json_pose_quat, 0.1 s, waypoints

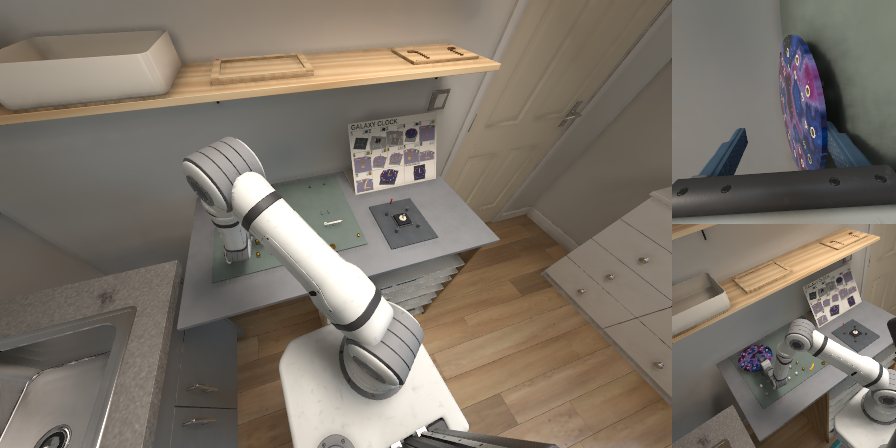R 672 241 75, 96 -8 -27, -27 2 -96, 85. Base. Head -21 50. Camera -4 122 705, 60 -23 -76, -36 -93 0
{"arm": {"position": [0.672, 0.241, 0.075], "rotation": [0.407, -0.539, 0.587, -0.446], "gripper": 0.085}, "base": [0.000, 0.000, 0.000], "head": [-0.372, 0.869]}

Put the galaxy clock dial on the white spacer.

{"arm": {"gripper": 0.040}, "base": [0.001, 0.000, 0.000], "head": [-0.361, 0.861]}
